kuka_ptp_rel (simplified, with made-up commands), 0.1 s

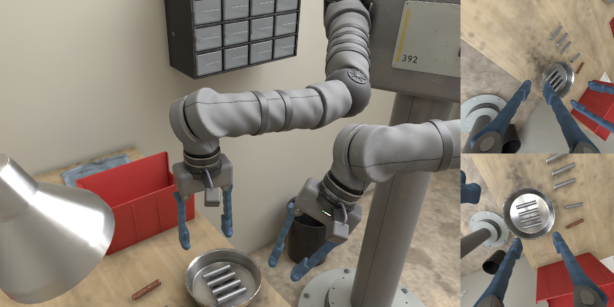R joints 71 -22 63 61 -24 -121 -44, 667 -289 117, -1 0 -100, 79 -61 0, 70. L joints 80 3 -90 61 -119 71 -132, 661 -122 115, 24 -35 -91, 11 -92 38, 29. Camera 1140 42 641, -74 -43 -51, -50 87 -1

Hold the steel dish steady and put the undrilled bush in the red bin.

R: PTP_REL {A1 -0.81, A2 0.27, A3 -0.49, A4 -1.06, A5 0.18, A6 1.18, A7 -0.52}
L: PTP_REL {A1 -0.65, A2 -1.42, A3 -0.09, A4 -2.18, A5 0.19, A6 -0.72, A7 -0.55}
